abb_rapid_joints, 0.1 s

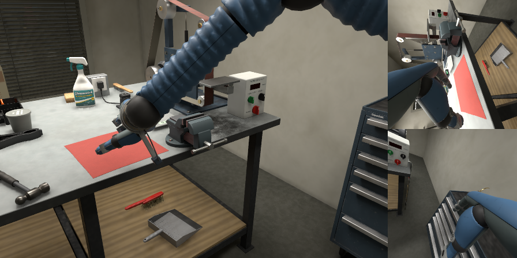R joints 128 1 55 102 82 55 -76, 643 103 1081, 0 0 -100, 100 0 0, 154, tips 26 -17 196, 37 167 199, 7 168 200, -22 168 194. L joints 136 56 -60 73 -63 50 -14, 396 1169 1015, 21 79 -57, -97 25 -1, 67, tips 27 -11 198, 26 -138 200, 10 -70 120, -18 -64 107. Torso joints 327. Camera -400 798 1421, 91 13 -40, 14 -99 0
T_ROB_R: MoveAbsJ [128.0,0.9,54.7,102.4,82.0,55.2,-76.0], vmax, fine, tool0;
T_ROB_R: g_MoveTo 153.6;
T_ROB_R: Set_thumb [26.3,-17.3,196.4];
T_ROB_R: Set_index [37.1,167.0,198.5];
T_ROB_R: Set_middle [7.0,167.8,199.6];
T_ROB_R: Set_ring [-22.1,168.4,193.7];
T_ROB_L: MoveAbsJ [135.5,55.8,-60.0,72.6,-63.3,50.1,-14.1], vmax, fine, tool0;
T_ROB_L: g_MoveTo 67.5;
T_ROB_L: Set_thumb [26.8,-10.8,197.7];
T_ROB_L: Set_index [26.5,-138.4,199.8];
T_ROB_L: Set_middle [10.5,-70.1,120.2];
T_ROB_L: Set_ring [-18.4,-64.5,106.6];
Set_torso [326.7];

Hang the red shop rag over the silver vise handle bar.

T_ROB_R: MoveAbsJ [128.0,0.9,54.7,102.4,82.2,55.2,-76.2], vmax, fine, tool0;
T_ROB_L: MoveAbsJ [133.5,58.5,-57.0,68.8,-62.0,50.0,-16.9], vmax, fine, tool0;
T_ROB_L: g_MoveTo 67.9;
T_ROB_L: Set_thumb [26.7,-10.9,197.6];
T_ROB_L: Set_index [26.4,-138.3,199.8];
T_ROB_L: Set_middle [10.9,-70.1,120.0];
T_ROB_L: Set_ring [-18.7,-64.5,106.9];
